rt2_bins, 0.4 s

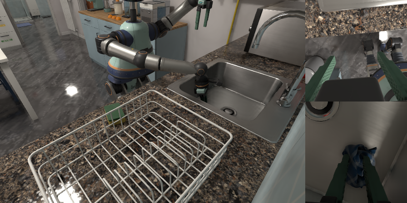R 640 -24 790, 25 10 -96, 32 -95 -1, 26. L 372 250 1119, -1 0 -100, 0 -100 0, 80. Camera 957 -718 1380, -58 55 -61, 69 72 -1

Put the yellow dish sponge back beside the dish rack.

0 128 128 128 128 128 128 97 128 128 128 128 128 128 0
